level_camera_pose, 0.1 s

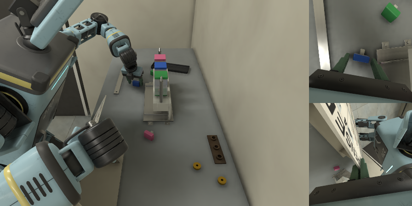R -180 443 390, -41 71 57, -87 -50 0, 3. L -113 662 1075, 11 94 33, 95 0 -32, 64. Base. Camera 690, 0 60 80, 100 0 0
R455611347459571557413450500003 L472666519511594533595500468064 B500500500

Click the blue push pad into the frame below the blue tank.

R455611347459571557413450500000
